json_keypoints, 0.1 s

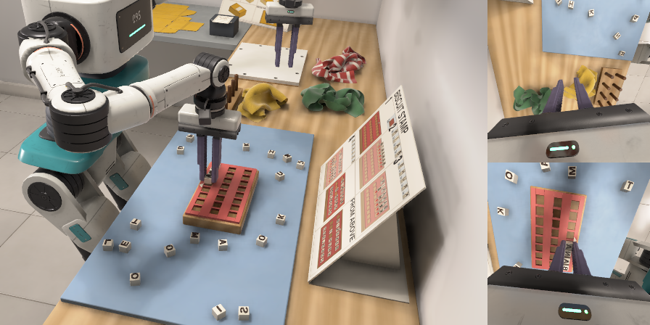R 390 -210 68, 0 0 -100, -100 2 0, 17. L 502 226 202, 0 0 -100, -97 -23 0, 27. Base. Camera 602 -1035 664, -13 83 -55, 98 19 5
{"right": {"points": [390.2, -209.2, 188.5, 408.4, -209.9, 68.4, 371.5, -209.3, 68.5]}, "left": {"points": [501.6, 226.2, 321.6, 478.7, 220.7, 201.6, 524.6, 231.4, 201.6]}, "base": [0.0, 0.0, 0.000]}

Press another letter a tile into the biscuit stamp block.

{"right": {"points": [390.2, -209.2, 183.2, 399.9, -209.7, 63.2, 379.9, -209.4, 63.2]}, "left": {"points": [501.4, 226.3, 321.7, 478.6, 220.8, 201.7, 524.5, 231.5, 201.7]}, "base": [0.1, 0.1, 0.000]}
